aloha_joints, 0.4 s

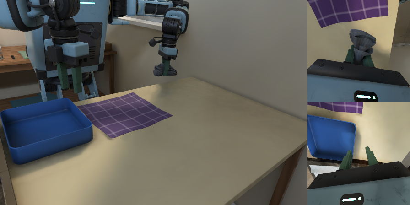R joints 107 30 -83 81 88 -95 -62, 561 -173 1018, -1 1 -100, 92 39 0, 40. L joints 107 72 -100 125 86 -77 -57, 374 313 936, -1 -9 -100, -94 34 -2, 23. Torso joints 467. Base. Camera 1143 -339 1246, -71 56 -42, 59 80 5
[1.870, 1.249, -1.752, 2.177, 1.508, -1.342, -0.989, 0.21, 1.859, 0.523, -1.449, 1.409, 1.533, -1.662, -1.088, 0.37, 0.467, 0.000, 0.000, 0.000]

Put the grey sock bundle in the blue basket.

[1.838, 0.956, -1.725, 2.189, 1.489, -1.305, -0.608, 0.21, 1.884, 0.490, -1.439, 1.232, 1.522, -1.675, -1.232, 0.37, 0.467, 0.000, 0.000, 0.000]
